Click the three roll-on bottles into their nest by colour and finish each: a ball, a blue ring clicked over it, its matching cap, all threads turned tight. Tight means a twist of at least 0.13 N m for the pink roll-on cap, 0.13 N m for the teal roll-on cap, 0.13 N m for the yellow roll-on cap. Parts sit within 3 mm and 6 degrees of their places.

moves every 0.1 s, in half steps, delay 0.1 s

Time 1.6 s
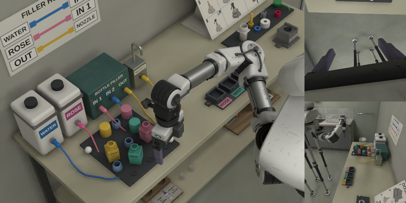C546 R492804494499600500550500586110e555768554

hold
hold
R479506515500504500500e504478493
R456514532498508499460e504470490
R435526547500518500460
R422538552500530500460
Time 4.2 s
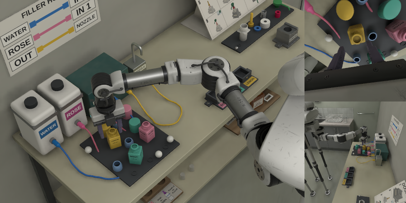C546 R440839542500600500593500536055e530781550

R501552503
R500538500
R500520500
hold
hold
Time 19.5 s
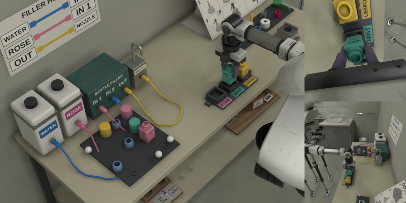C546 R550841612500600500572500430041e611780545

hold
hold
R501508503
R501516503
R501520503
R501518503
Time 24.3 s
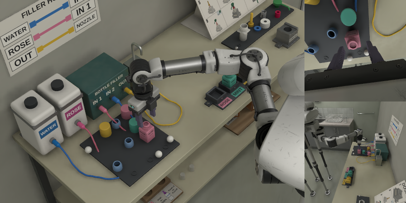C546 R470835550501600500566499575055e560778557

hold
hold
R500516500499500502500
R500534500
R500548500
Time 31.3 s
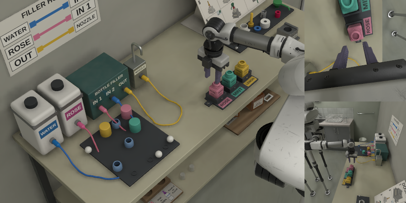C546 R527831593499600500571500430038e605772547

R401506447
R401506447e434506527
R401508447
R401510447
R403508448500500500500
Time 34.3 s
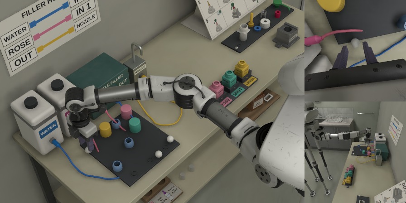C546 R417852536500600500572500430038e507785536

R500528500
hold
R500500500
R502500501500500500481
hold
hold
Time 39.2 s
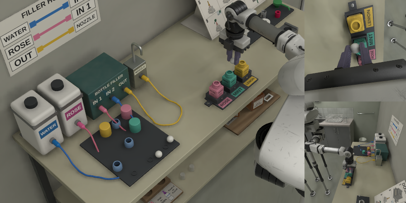C546 R558833623500600499572500430023e606777547

R527512517
hold
hold
hold
hold
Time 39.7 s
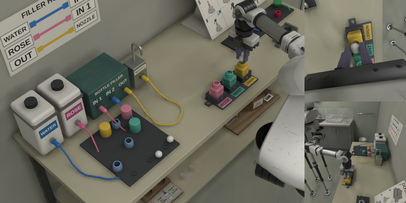C546 R563835626500600500572500430023e607778547

R500506500
R502512501
R502516501
R502516501
R500510500
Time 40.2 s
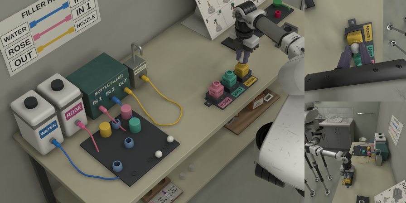C546 R564838626500600500572500430023e607780547

hold
hold
R500502500
hold
hold
hold
R500500500
hold
hold
hold
R500500500500500500515
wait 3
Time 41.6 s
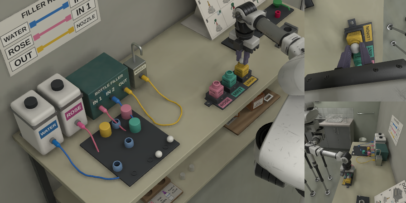C546 R564838626500600500572500430036e607780547

hold
hold
R500472500500500500509
R493450496
R462456471
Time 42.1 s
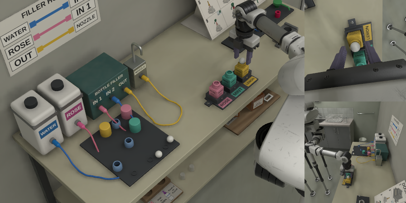C546 R563833626500600500572500430047e607777547

R428484445
R412500433
R409506431
R409506431
R409508431
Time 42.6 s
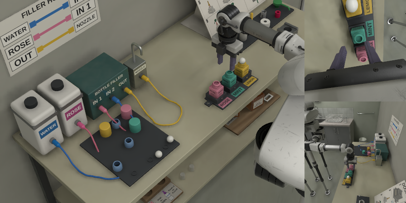C546 R542831609500600500572500430047e606774547

R409508431
R409510431
R409510431
R409510431
R409508431
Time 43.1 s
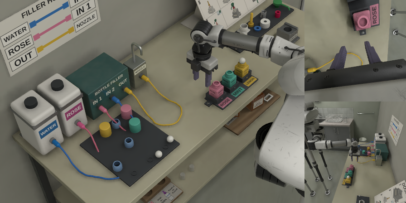C546 R518834591500600500572500430047e598773550

R409508431
R407510430
R407510430
R409510431
R409510431
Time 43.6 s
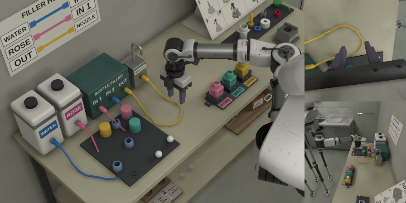C546 R494836573500600500572500430047e582773554

R409510431
R409512431
R409512431
R410512429
R409514431
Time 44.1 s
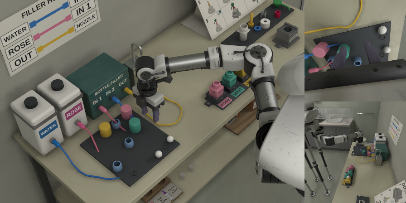C546 R470839554500600500572500430047e559773556

R412516433
R428518445
R449516461
R472510480
hold
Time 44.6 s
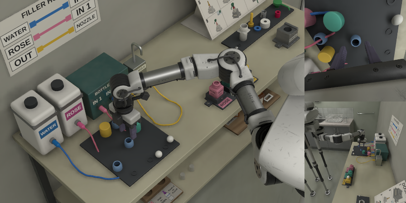C546 R453843542500600500572500431047e542776553

R500500500
hold
R502502501
R503516502
R505532503
R505544503
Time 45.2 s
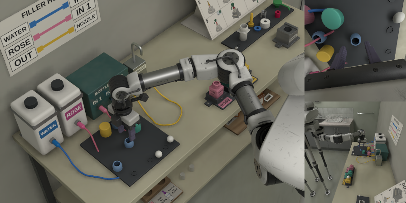C546 R454845542500600500572500430047e543777554

R503548502
R502542501
R500532500
R500516500
hold
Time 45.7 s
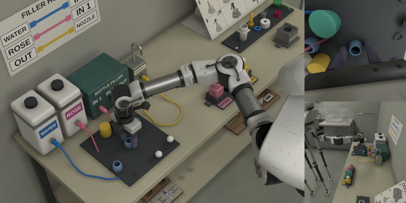C546 R454856542500600499572500431047e542782554

hold
R500500500500502500481
hold
hold
hold
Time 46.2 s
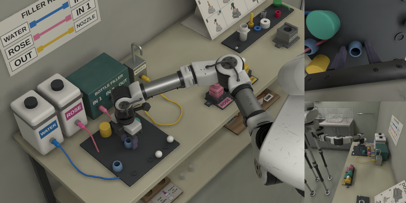C546 R454856542500600500571500430035e542782554

hold
hold
R500500500500500500494
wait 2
R500474500
R503446502
R524432518
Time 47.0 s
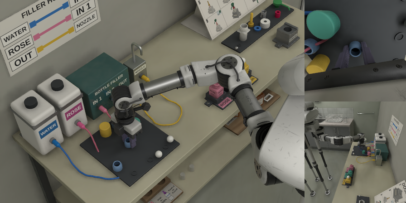C546 R454852542500600500571500430031e543779554

R549436535
R568450553
R580466560
R584474565
R586478566
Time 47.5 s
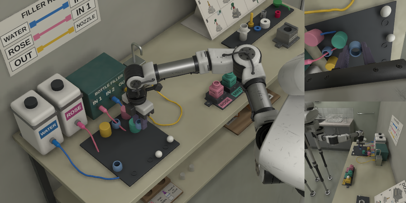C546 R470839554499600500571500430031e562773556

R586482566
R584484565
R584484565
R586486566
R588486567
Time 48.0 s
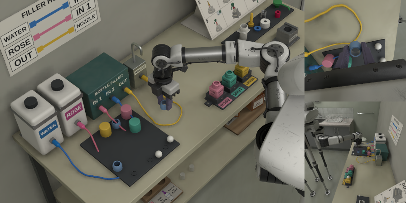C546 R492834571499600500571500430031e583771554

R586488566
R584488565
R586488566
R586488566
R586490566
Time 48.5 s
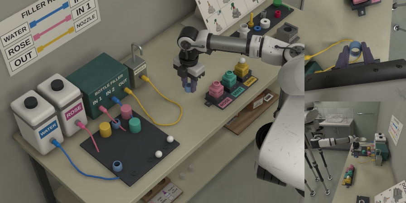C546 R515831589500600500571500430031e598771550

R586492566
R586492566
R586492566
R586492566
R587494564
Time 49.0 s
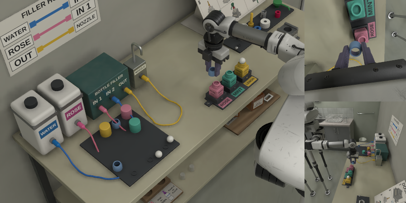C546 R538829606500600500571500430031e606773546

R585496563500498500500
R584500565
R581504563
R566512549
R547516534
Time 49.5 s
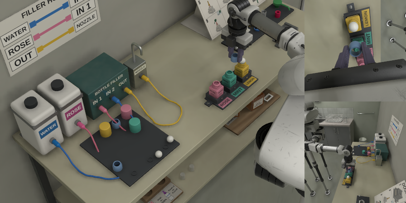C546 R560829623500600499572500430031e607775546

R522512518
R506506506
hold
hold
R499506502
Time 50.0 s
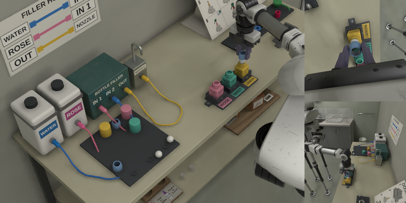C546 R564831626500600500572500430031e607776547

R498514503
R498520503
R499522502
R500528500
R501532498
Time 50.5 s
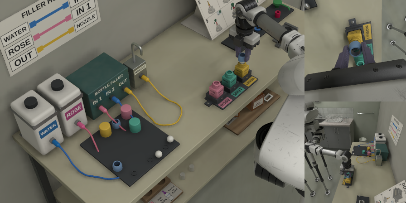C546 R564835626500600500572500430032e607779547

R500524500
R500510500
R500510500
R500520500
R500530500
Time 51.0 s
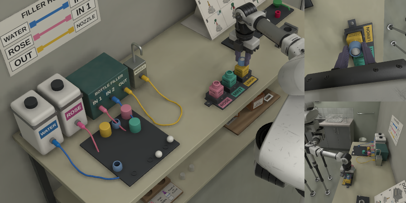C546 R564839626500600500572500430032e607781547

R500536500
R500538500
hold
hold
R500520500
R500504500500500500515
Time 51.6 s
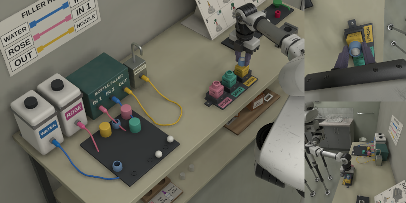C546 R564839626500600500572500430033e607781548

R498500499
hold
hold
hold
hold
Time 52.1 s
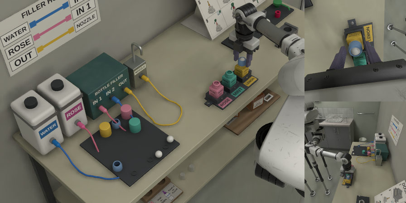C546 R564839626500600500572500430048e607781547

hold
hold
R500472500500500500508
R497444498
R477430488
R454436476
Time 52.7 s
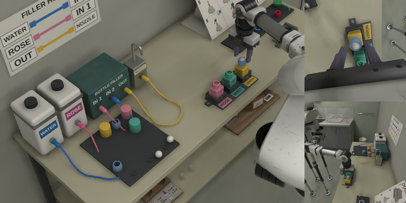C546 R562830625500600500572500430056e606776547

R426456463
R411478453
R403494448
R402498450
R400502449
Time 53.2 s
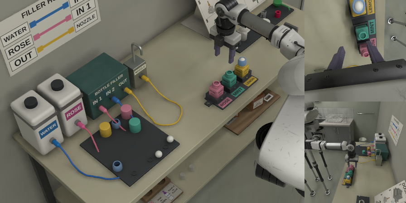C546 R539824614500600500572500430056e601771548

R403504448
R403506448
R402506450
R402508450
R402508450
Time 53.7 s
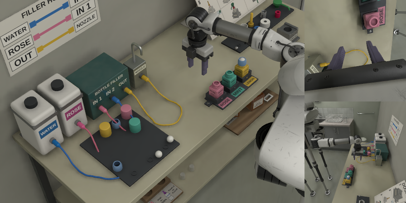C546 R514825600500600500572500430056e590770552

R403508448
R403508448
R403510448
R402512450
R402512450
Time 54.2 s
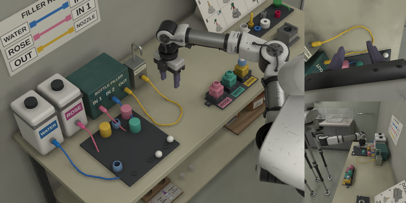C546 R488828587500600500572500430056e572771555

R403512448
R403512448
R403514448
R402514450
R404516449
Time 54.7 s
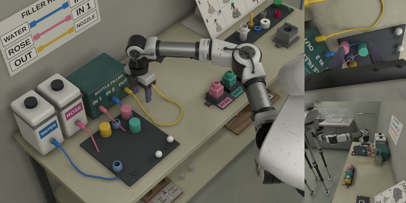C546 R462831573500600500572500430056e550773554

R404518449
R404522449
R406528450
R411534453
R433538465
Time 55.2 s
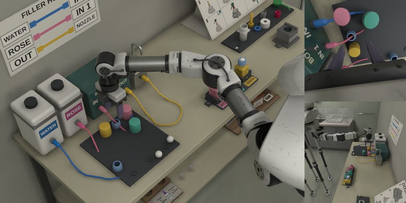C546 R437838560500600500572500430056e526777547

R457538478
R482524491
R495508497
R500500500
hold
R500504500
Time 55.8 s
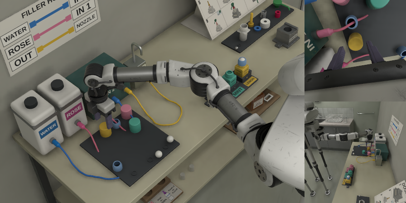C546 R432843557500600500572500430056e521781545

R500522500
R500544500
R500550500
R500542500
R500522500
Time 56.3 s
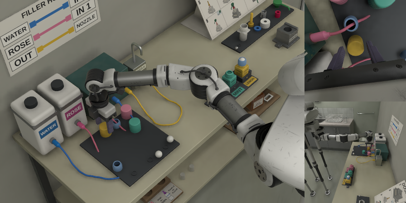C546 R432851557500600500572500430056e521785545

R500508500
R500502500
R500500500500502500479
R500500500
R500500500500500500500
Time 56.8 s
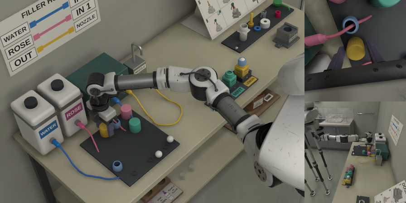C546 R431853557500600500571500430056e521786545

hold
hold
hold
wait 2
R500472500500500500490
R502442501
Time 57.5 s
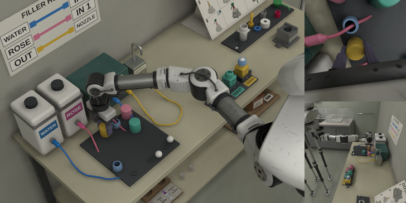C546 R431852557500600500572500430041e521785545

R513418506
R528412513500496500500
R556430528500492500500
R580454541500486500500
R596474551498482499500
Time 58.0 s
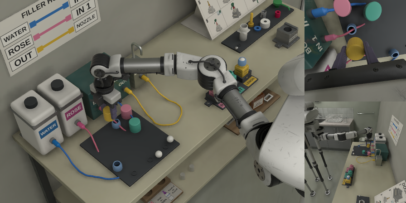C546 R442833563499600501575501434040e532775549

R597480552498476499500
R597484552499474497500
R599486553501474498500
R600488551500474500500
R600490551500474500500
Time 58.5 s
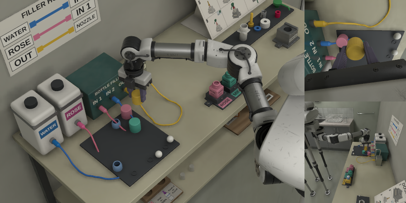C546 R468829576499600501588501453040e556772555

R597490552498474499500
R597490552498474499500
R600492551500474500500
R600492551501474498500
R599492553501474498500
